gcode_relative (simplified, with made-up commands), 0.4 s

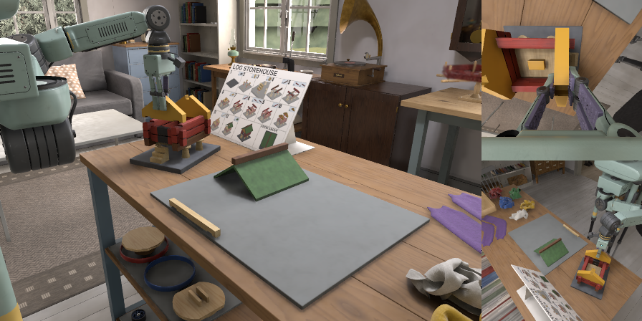R 628 290 995, 0 0 -100, -91 -42 0, 19. Base. Camera 112 -749 1253, 58 73 -37, 78 -62 0

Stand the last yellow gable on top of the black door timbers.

G91 G1 X-1.9 Y-1.1 Z-18.7 A0.0 B0.0 C0.0 S9.4
